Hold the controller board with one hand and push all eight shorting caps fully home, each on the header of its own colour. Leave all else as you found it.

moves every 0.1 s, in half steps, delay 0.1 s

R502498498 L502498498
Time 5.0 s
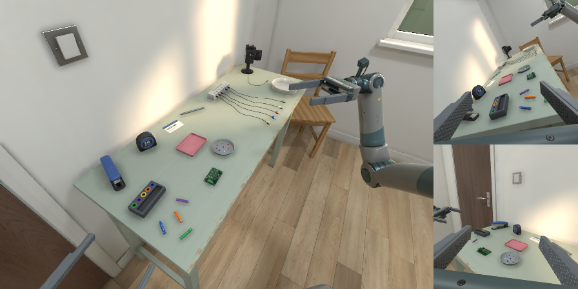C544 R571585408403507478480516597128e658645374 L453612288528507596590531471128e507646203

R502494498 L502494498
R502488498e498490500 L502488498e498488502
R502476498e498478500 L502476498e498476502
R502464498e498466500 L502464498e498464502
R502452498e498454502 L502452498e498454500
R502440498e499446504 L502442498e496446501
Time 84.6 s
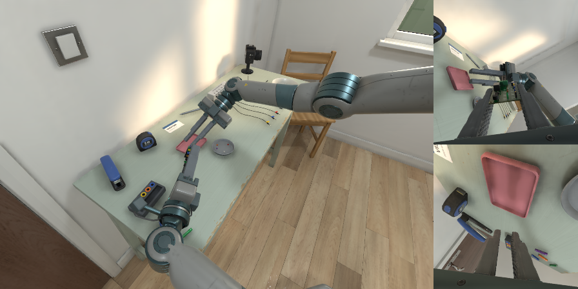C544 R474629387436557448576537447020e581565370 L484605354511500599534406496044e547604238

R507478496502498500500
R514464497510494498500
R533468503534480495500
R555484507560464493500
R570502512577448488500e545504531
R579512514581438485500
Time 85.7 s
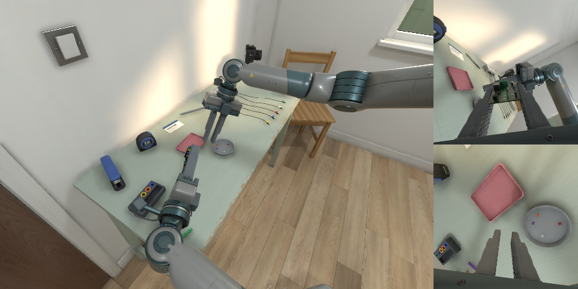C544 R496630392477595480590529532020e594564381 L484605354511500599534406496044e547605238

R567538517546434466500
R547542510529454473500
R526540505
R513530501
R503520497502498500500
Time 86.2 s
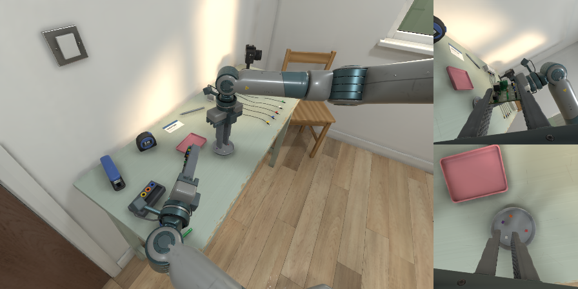C544 R507638395500600499575501567020e591563380 L484605354511500599534406496044e547605238

R502508498
hold
hold
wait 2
R500498498
R498498500
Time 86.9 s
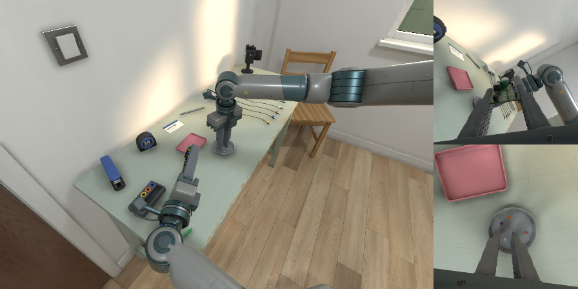C544 R507640395500600500574500567020e591563380 L484605354511500599534406496044e547605238

hold
hold
hold
R502500498500496500489
R501502496500494500500
R501506496
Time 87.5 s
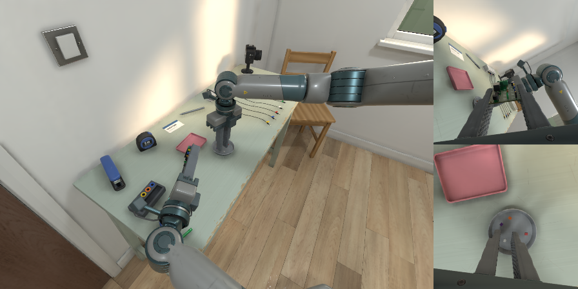C544 R507640396500600500574500567009e591563379 L484605354511500599534406496044e547605238

R501508496
R502512498
R502512498
R502510498
hold
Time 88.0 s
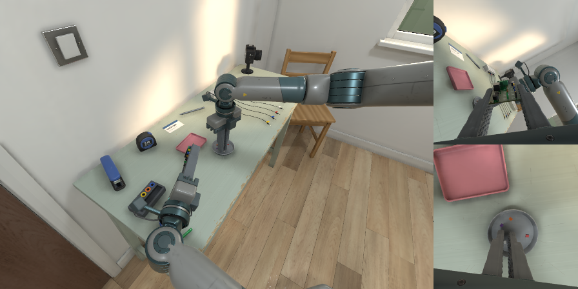C544 R507643396500600500573500569009e590564379 L484605354511500599534406496044e547605238

hold
hold
R502498498502500500491
hold
hold
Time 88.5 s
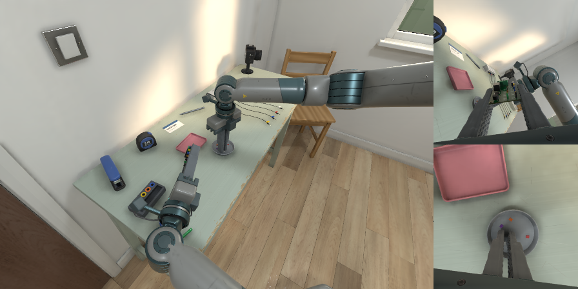C544 R507644396500600500573500569004e590564378 L484605354511500599534406496044e547605238

hold
hold
hold
R501476496
R496454493500498500500
R480424482501492504500
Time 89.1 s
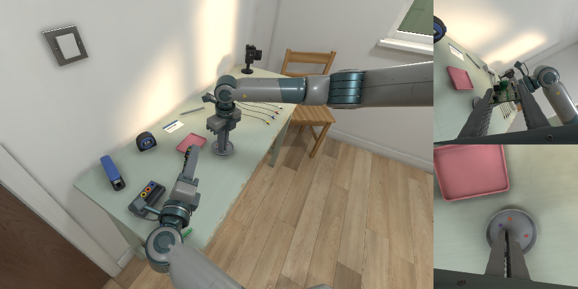C544 R507641395500600501572500569004e590563379 L484605354511500599534406496044e547605238

R460406466500484508500
R440394449501476512500
R425388436503472514500
R417388428505468515500e447464481
R414390420505464515500
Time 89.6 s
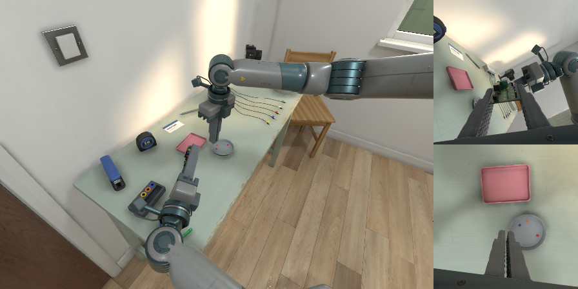C544 R494621386492600502560504580004e585556380 L484605354511500599534406496044e547605238

R410396415506462517500
R412402410508460519500
R409414401511456522500
R412428392511452524500
R418446391513452524500
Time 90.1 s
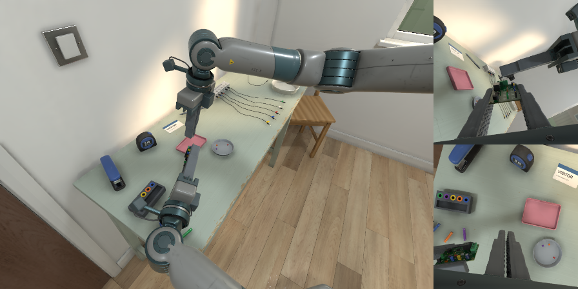C544 R475602368478597503534504594004e574549375 L484605354511500599534406496044e547604238

R431464396513456524500
R456480419512466518500
R483492448506478511500
R500498471503488505500
R505500485501494504500
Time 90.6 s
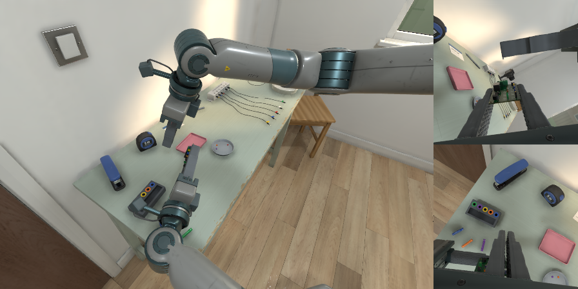C544 R466597353466594504511500599004e570549371 L484605354511500599534406496044e547604238

hold
hold
R502498498
hold
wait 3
R504498499
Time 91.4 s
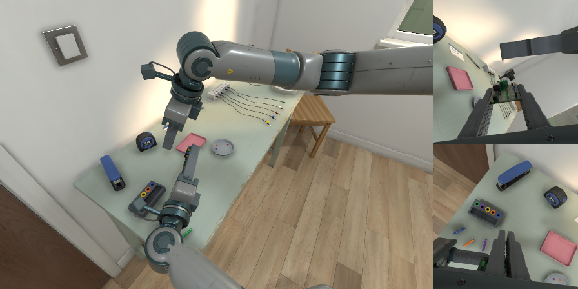C544 R466598352465594504510500599004e571550371 L484605354511500599534406496044e547604238

hold
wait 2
R510500498
R520504496
R532508495
R540512496
